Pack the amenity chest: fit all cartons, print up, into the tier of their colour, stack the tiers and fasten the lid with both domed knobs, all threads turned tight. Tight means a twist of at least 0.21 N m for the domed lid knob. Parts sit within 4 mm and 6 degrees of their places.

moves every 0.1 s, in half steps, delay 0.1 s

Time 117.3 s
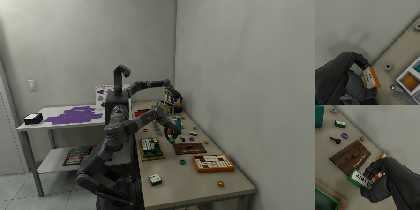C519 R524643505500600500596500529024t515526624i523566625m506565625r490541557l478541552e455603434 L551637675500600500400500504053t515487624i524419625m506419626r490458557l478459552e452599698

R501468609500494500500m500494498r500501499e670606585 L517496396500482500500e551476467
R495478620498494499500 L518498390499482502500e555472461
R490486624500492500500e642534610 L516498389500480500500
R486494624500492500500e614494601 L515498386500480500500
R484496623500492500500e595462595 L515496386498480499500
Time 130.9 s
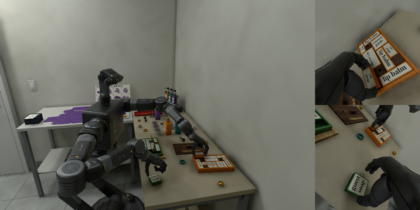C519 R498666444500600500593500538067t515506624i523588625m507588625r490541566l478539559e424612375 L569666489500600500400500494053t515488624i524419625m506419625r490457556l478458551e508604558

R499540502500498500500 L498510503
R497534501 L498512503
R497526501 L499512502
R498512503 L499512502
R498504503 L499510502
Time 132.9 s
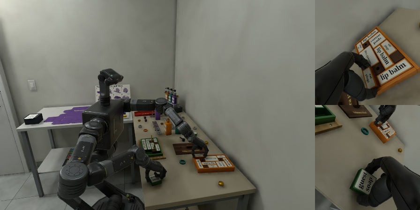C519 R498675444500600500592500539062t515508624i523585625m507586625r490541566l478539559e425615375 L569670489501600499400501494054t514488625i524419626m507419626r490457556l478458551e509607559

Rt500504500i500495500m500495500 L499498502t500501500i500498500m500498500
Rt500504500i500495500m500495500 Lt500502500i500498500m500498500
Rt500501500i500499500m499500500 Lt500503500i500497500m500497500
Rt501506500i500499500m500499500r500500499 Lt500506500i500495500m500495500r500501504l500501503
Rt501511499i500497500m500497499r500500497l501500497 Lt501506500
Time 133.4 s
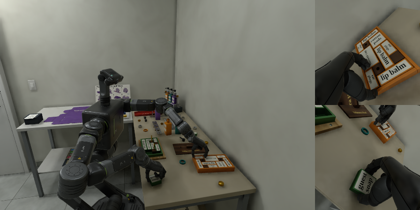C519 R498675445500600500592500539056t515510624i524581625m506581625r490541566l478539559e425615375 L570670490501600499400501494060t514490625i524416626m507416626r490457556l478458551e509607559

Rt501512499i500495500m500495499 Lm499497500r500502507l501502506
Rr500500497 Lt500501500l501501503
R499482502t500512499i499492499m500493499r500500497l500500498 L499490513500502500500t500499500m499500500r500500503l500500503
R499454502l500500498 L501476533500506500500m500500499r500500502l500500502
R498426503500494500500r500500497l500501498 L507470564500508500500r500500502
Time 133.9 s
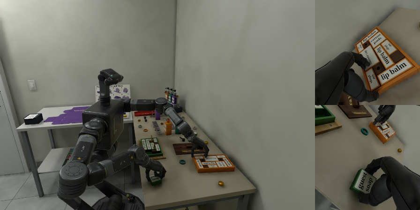C519 R498675444500600500592500539054t515512624i524582625m507582625r490540562l479540556e425615375 L569670490501600499400501495069t515496625i524412626m506411626r490460563l478460557e509607560

R497408505500484500500 L507474592500512500500e498480594
R497404510500472500500i500494500r500501497l500501498 L507484611499516502500r500500502l501500501e493482607
R498406515500464500500 L510488614499518502500r500500501e485484609
R494414531500460500500 L510490614500518500500
R489424547500458500500r500501498l500501498 L509494612500516500500
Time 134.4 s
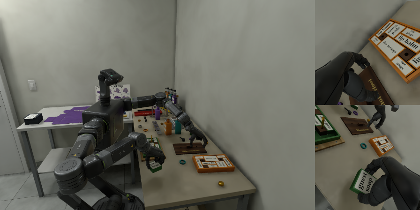C519 R498652446500600500583500556054t515512624i524581626m507581625r490541558l478541553e424611375 L572665514501600499400501508068t515495625i524412626m506411625r490460566l479460559e507602582

R485440565500458500500e553482508 L510496614500516500500
R482460578500460500500e565482515 L510496614501516503500
R479478587499460502500e576482521 L510496614502516501500
R479488592500460500500 L508496613500516500500
R479494592500460500500 L508498613500518500500
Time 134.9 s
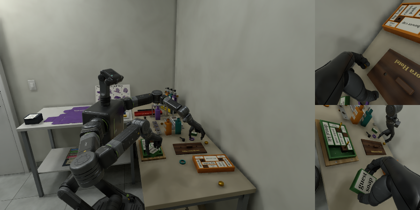C519 R494641464500600500558500582054t515512624i524581626m507581625r490542556l478542551e438606378 L574664542500600500402500522068t515495625i524412626m506411625r490460566l479460559e499603605

R479498592500460500500t501512499r499501500 L510500614500518500500e458508564
R479498592502458501500 L511498613500516500500e462508554
R479500592502458501500 L509498612500516500500e463510548
R479504587502460501500 L507498599500516500500e473510535
R480514586500460500500 L506498582500512500500
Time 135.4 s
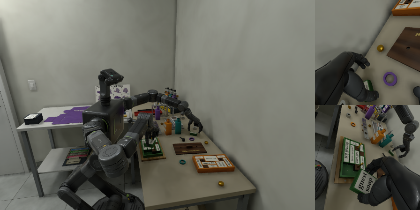C519 R489641484500600500529500596054t515512624i524581626m507581625r490543556l478542551e459605388 L577664568500600499406500534068t515495625i524412626m506411625r490460566l479460559e489605620

R480530578501460498500 L502498552502508501500
R483550569501460498500 L500496523
R487566550502460501500
R491580532502462501500
R493580517500472500500e516548521
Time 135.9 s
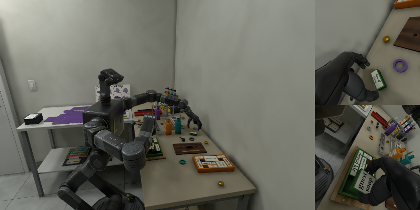C519 R485652504499600500491500600054t515512624i524581626m507581625r490543556l478542551e477611403 L578665580500600500408500540068t515495625i524412626m506411625r490460566l479460559e486607624

R494572506501486498500e504538509
R497550501e497524501
R498524496
hold
hold
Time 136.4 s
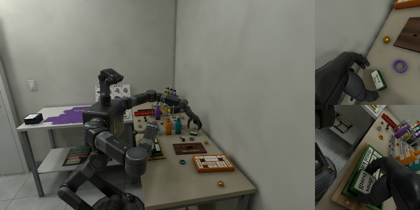C519 R485666506500600500482500598054t515512624i524581626m507581625r490543556l478542551e478619406 L578664580500600500408500540068t515495625i524412626m506411625r490460566l479460559e486606624

R498498499
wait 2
R498498496 L498496496
L497496494
R498498496
hold
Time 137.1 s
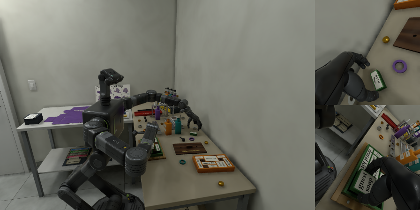C519 R485666505500600500482500598054t515512624i524581626m507581625r490543556l478542551e478619406 L578664579500600500408500540068t515495625i524412626m506411625r490460566l479460559e486606624

hold
R499500497 L498514499
R499500495 L500530500
R499506495 L500542500
R499508497 L501540498
R498512499 L497534498501502498500
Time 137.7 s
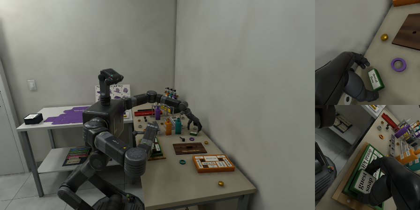C519 R485666505500600500482500598054t515512624i524581626m507581625r490543556l478542551e477620405 L578669579499600500408499540068t515495625i524412626m506411625r490460566l479460559e487609623

R497512501502498501500 L497526498
R496510500 L497514498
R497508498500500500500
hold
R497500498
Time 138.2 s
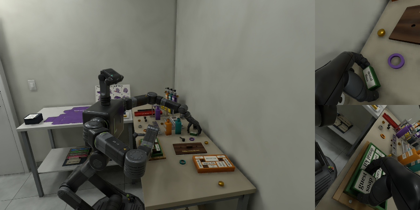C519 R485669505499600501481499598054t515512624i524581626m507581625r490543556l478542551e477622406 L578676579500600500409500541068t515495625i524412626m506411625r490460566l479460559e487611623

L498496499
hold
hold
Rt501506500i499497500m500497500 Lt500496500i500503500m500505500
Rt499500500i500499500m500499500
Rt500499500i500501500m500501500 Lt500496500i500503500m500505500
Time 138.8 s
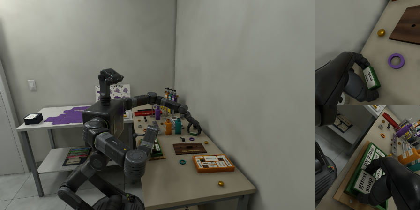C519 R485670505500600500481500598055t515512624i524581626m507581625r490543556l478542551e477622405 L578676579500600500409500541067t515494625i524412626m506413625r490460566l479460559e487611623

Rt500499500i500502500m500502500 Lt500496500i500504500m500505500
Rt500498500i500503500m500503500 Lt500496500m500505500
Rt500497500i500503500m500503500 Lt500496500i500504500m500505500
Rt500495500i500505500m500505500r500500503l500499503 Lt500501500i500504500m500499500
Rr500499504 Li500504500m500499500
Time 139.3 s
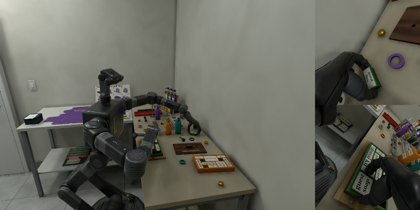C519 R484670505500600500481500598062t515508625i524585626m507585626r490543556l478542551e477622405 L578676579500600500409500541056t515490625i524418626m506419625r490460566l479460559e487611623

Rt500498500r500498507l501498506 Lt500498500i500500499m500502500
Rl501499505 Lt500492499i500501499m500504499r500500499l500500499
Rr500501503l500500505 Lt501487499i500503500m500506499r500500497l500500497
Rr500500502l501500504 Li499505500m500506499
R497490489500502500500r500500502l501499504 L496480495500498500500t500488499i499507500m500508499r500500497l501499498
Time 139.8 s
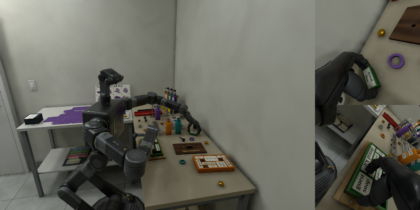C519 R485670505500600500481500598068t515505625i524588626m507588626r490541564l478540558e477622405 L578676579500600500409500541054t515489624i524419625m506420625r490460564l478460557e487611623

R496470475500504500500l501499504 L491452492r500500497l501499498
R495454449500508500500r500499501l500500501 L476426477500494500500l501499498
R492448422500512500500l500500499 L454416459500488500500r500500497l500500498e484458516
R489456403500514500500 L438414443500484500500e482454515
R488464393500514500500l500500498 L432416437500482500500r500499497l500500498e485454510
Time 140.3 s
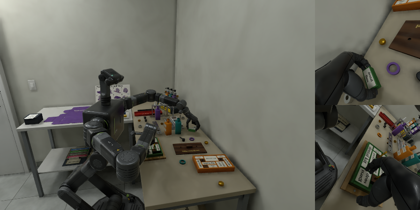C519 R484662494500600500488500599068t515505625i524588626m507588626r490540566l479539561e470618397 L572662574500600500406500535053t515489624i523420626m507421625r490460560l479459554e485606625

R491476393500516500500 L433420436500482500500
R491488393499516502500 L432426435499484502500
R490496390499516502500 L429434431499484502500r500499498l500499498
R492498391499514502500 L423448425500484500500
R492498391500514500500 L418468422500484500500
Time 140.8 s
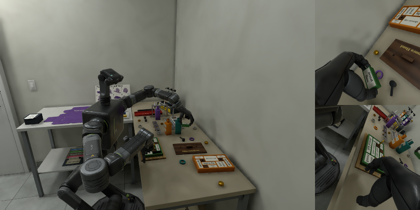C519 R482657466500600501501499600068t515505625i524588626m507588626r490540566l479539560e443615380 L555644557501600500402501521053t515489624i523420626m507421625r490458557l478459551e482596626

R491498393500514500500 L413484419499482502500e521466468
R491498404498514499500 L413494419499482502500e530470457
R493498424497512501500 L414498417501482503500e538468443
R496498451 L414500417501484503500e542470432
L414500417500484500500e543466423
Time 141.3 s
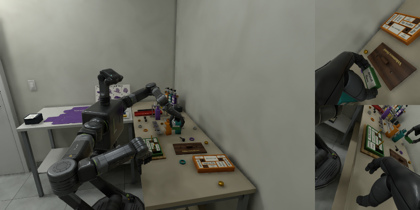C519 R480657443500600501513499599068t515505625i524588626m507588626r490540566l479539560e419612375 L534641537500600500400500506053t515489624i523420626m507421625r490458556l478458551e488589617

R500500496500500500500 L415500420500484500500e541466413
L415498420499482502500
L413498419499482502500
L411498418499484502500
L419512425500484500500
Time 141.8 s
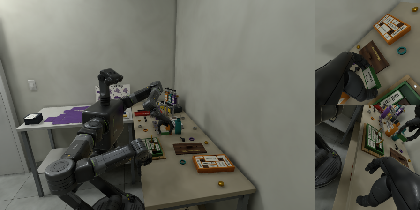C519 R480658441500600501513499599068t515505625i524588626m507588626r490540566l479539560e416611374 L512641516500600500400500492053t515489624i523420626m507421625r490458556l478458551e499581594

L432538435499484502500e520500382
L450570455499486502500e520524403
L475596479e519544435
L494600499
L500586504
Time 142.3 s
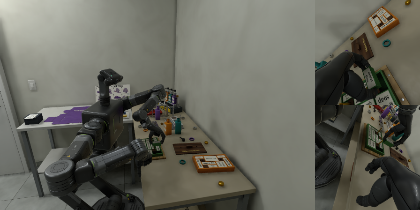C519 R480658441500600501513499599068t515505625i524588626m507588626r490540566l479539560e417611374 L500656504500600500402500481053t515489624i523420626m507421625r490458556l478458551e505583569

L501556503
L499526502
R499498502
hold
hold
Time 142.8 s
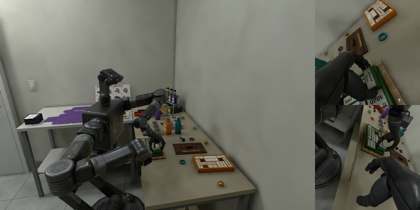C519 R480658441500600501513499599068t515505625i524588626m507588626r490540566l479539560e417611374 L500666504500600500402500482053t515489624i523420626m507421625r490458556l478458551e507591566

hold
hold
R501498503 L501498503
R501498505 L502498504
hold
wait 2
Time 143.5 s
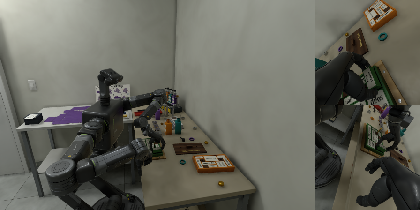C519 R480658442500600501513499599068t515505625i524588626m507588626r490540566l479539560e417611374 L500666504500600500402500482053t515489624i523420626m507421625r490458556l478458551e507591567

L500500504499502497500
L501502505500504496500
L501506505
L501508503
L499512502
L499512502
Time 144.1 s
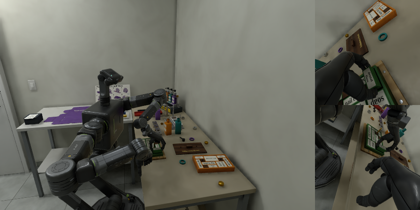C519 R480657442500600501513499599068t515505625i524588626m507588626r490540566l479539560e417611374 L501668505502600500401502483053t515489624i523420626m507421625r490458556l478458551e507592567

L499512502
L499510502
hold
hold
R527498504501512503500t500502500i500498500m499497500 Lt501491500i500504500m499505499r500499500
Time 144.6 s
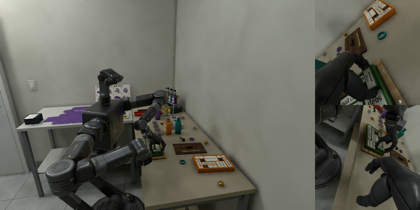C519 R480657442500600501513499599068t515505625i524588626m507588626r490540566l479539560e417611374 L501670505502600500401502483053t515489624i523420626m506421625r490458556l478458551e507594566

R557498510500522504500t500508500i500493500m499495500 Lt500497500i500501500m500502500
R581498512500530507500t500504500i500496500m500495500 Lt500501500i500499500m500499500r500501500
R587498514500534507500t500504500i500496500m500495500e567502509 Lt500501500r500501500
R590498513500534507500t500503500i500496500m500495500 Lt500501500i500498500m500498500
R588498512501534505500 L503498502t500501500i500497500m500497500
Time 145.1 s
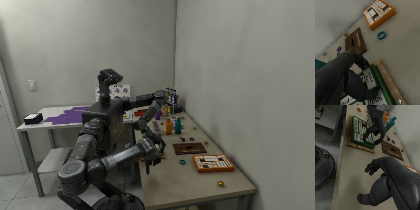C519 R494658444495600502531500595058t515510625i524583626m506583626r490540566l479539560e428613376 L501670505502600500401502483056t515491624i523420626m506420625r490458556l478458551e507594566

R590498513503534506500i500499500 L520486502497500501500t500505500i500492500m500492500r500500501l500501501
R584498512501534505500t501507499i500497499m500496499r500500498l500500498 L536474502496498500500i500492500m500491500r500502503
R552498510501522503500t500501500i500499500m500499500r500500501l501500500 L529476503496498500500t500502500i500495500m500494500r500501506l500501504e495480520
Rm500501500r500500501 L511488502i500499500m500499500r500501504e498488508
R499498502i500501500l500500501 Lr500500503l501501506
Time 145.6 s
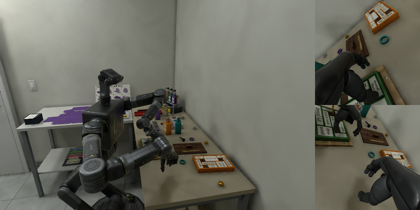C519 R514658447490599505555501584046t515516624i524578625m506577625r490540565l479539559e443614380 L506667505502600498402501483070t515496624i524411626m506411625r490460559l478460552e507592570

R496498500 Lr500500502
Lr500500502l501501504
Lr500500502
R505498503500502500500 L507498504t500497500i500502500m500503500r500500503
R533498507501514503500 L540494503496500500500t500495500i500507500m500505500
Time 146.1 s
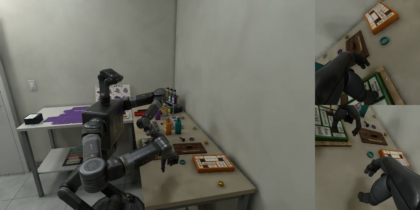C519 R514658446491599505555501583050t515514625i524579625m506579625r490540566l478539560e443613380 L506667504502600498402501483069t515495624i524411626m506412625r490460564l479461559e507591570

R566498510502526504500 L581490501491500499500i500509500m500505500
R584498514504532505500 L604490500488500500500t500495500i500504500m500505500e497506549
R590498513504534505500 L610490502487500499500t500496500i500503500m500505500e495502544
R588496512504534505500 L608492501487500499500t500496500
R586496511504534505500e557494533 L606492501487498499500t500497500i500503500m500501500
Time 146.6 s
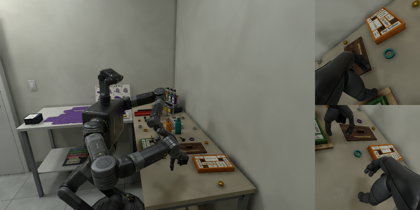C519 R530658449489599510571501570050t515514625i524579625m506579625r490540566l478539560e454614385 L525665504502600491402500483054t515489624i523419626m506419625r490460566l479461560e506592579

R585498513505534503500e555494537 L604494500488498497500t500499500i500501500
R585500513505536503500e554494538 L608496501488498497500t500499500
R585502513505536503500 L608498501488500497500
R586504511505536503500 L607500502487500499500e506526494
R585506513506534501500 L606498501487498499500m500501500e505522487
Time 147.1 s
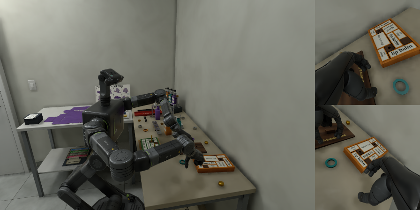C519 R551658451488598518589502546050t515514625i524579625m506579625r490540566l478539560e467613394 L552665503502598481402499482050t515486624i523421626m506420625r490460566l479461560e506597583

R585508513506534501500 L605496499487498499500e507524476
R584512512506534501500 L603500498488498497500e508534470
R584512512506536501500 L603498498488500497500e508532463
R584516512506536501500 L584500498489500498500
R582516513506534501500 L563496500492500498500
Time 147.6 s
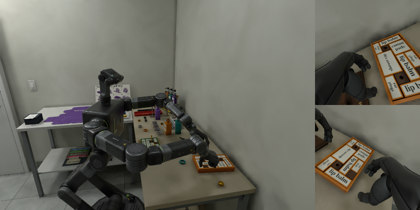C519 R571660454492596526598503521050t515514625i524579625m506579625r490540566l478539560e480614408 L576665503503596472402497481050t515486624i523421626m506421625r490460566l479461560e508603577

R572514512505530499500 L531498499
R559512509505526499500 L510496499497498498500
R534506506503516499500
hold
hold
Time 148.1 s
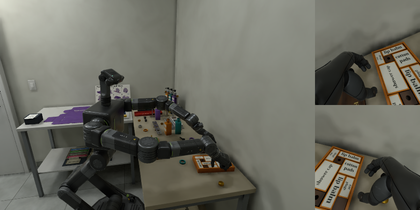C519 R591665457498594533600504495050t515514625i524579625m506579625r490540566l478539560e490616425 L588665503504595468402497481050t515486624i523421626m506421625r490460566l479461560e509606573

hold
hold
hold
R496496500 L496498500
hold
L496498500
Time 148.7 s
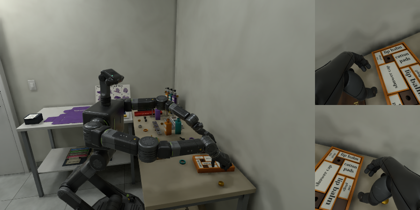C519 R591665457498595532600503495050t515514625i524579625m506579625r490540566l478539560e490616425 L588665503504595468402497480050t515486624i523421626m506421625r490460566l479461560e509606573

hold
hold
R497510501 L497510501
R497524501 L497524501
R497536501 L496536502
R498538503 L499538502500500500500
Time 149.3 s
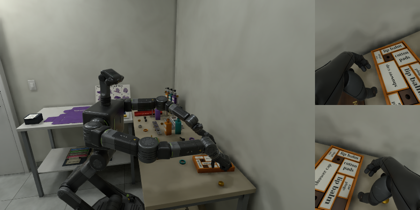C519 R590667456498595532600503495050t515514625i524579625m506579625r490540566l478539560e490617425 L587667503504595468402497480050t515486624i523421626m506421625r490460566l479461560e509607573

R498536503 L498536499
R497530505 L498528496
R495518509 L497518494
R495508516 L497508489e500502479
R495502516 L499500486
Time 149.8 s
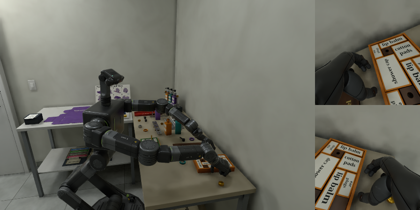C519 R591675457498595532600503495050t515514625i524579625m506579625r490540566l478539560e490622427 L587675502503595468402497480050t515486624i523421626m506421625r490460566l479461560e509612571

R495498516 L499496486
R495498516 L499500486
R496496519 L497498485
R497496517501500498500t501500500 L496498486i501499500
R495496516 L495498488
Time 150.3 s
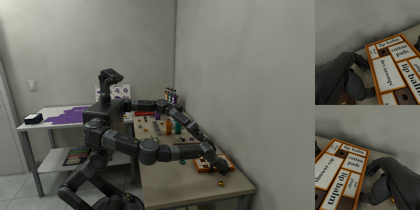C519 R590676460499595532600503494050t513514624i523579625m506579625r490540566l478539560e490622428 L588676499504595468402497480049t513486624i523422626m506421625r490460566l479461560e509612567

R496494514t504500500 L495496488t504500500
R496490514 L494492490
R496484514t505499500i503499501 L494486490t505501500i503499500
R496478514 L494478490
R495474516t506498500e504484505 L494474490t506501501
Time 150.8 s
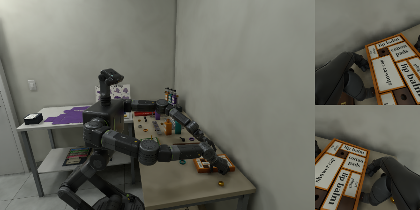C519 R590675460499595532600503493049t512515624i522580625m506579625r490540566l478539560e490621427 L588676499504595469402497480049t512485624i522420625m506421625r490460566l479461560e509612567

R495472516i504499500 L494472490t506502501i504500500
L494480490t507502501
Rt506499501i504498500
Rt506499501 Lt507502500
Lt507502500
Rt506499500i503498499
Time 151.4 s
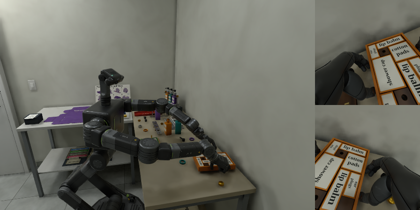C519 R590672460499595531600503493050t514515625i524580626m506579625r490540566l478539560e490618426 L588672499504595469402497479049t513485624i524421625m506421625r490460566l479461560e509610567

R493490519 L493492489t508502500
R487478522503502499500t507499500 L493480492497508501500
R479464527502508501500 L491464495497514501500
R469452533502516501500 L491450499497520501500t509502500
R463448536503518499500 L488448505496524500500
